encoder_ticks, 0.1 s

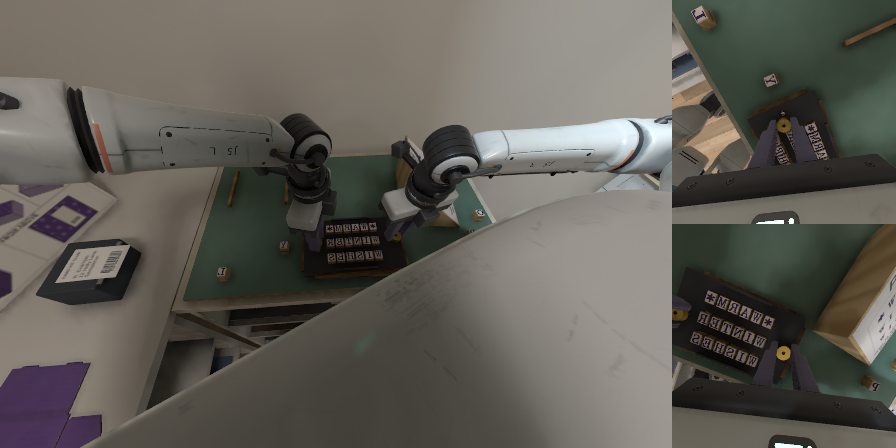R joints 59 79 -74 140 -113 82 -109, 321 -298 59, 15 -3 -99, -16 -99 0, 23. L joints 104 -14 -116 78 -69 65 135, 389 -122 65, 0 0 -100, 77 -63 0, 25. Torso joints 355. Base. Head -28 55. Camera 133 -34 513, 50 -27 -82, -48 -88 0
2720,2950,1208,3643,762,2984,807,23,3230,1893,730,2936,1260,2792,3581,25,355,0,0,2048,1724,2676

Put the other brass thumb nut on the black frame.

2709,2947,1200,3640,746,2974,810,14,3230,1893,730,2936,1260,2792,3581,15,355,0,0,2048,1726,2676
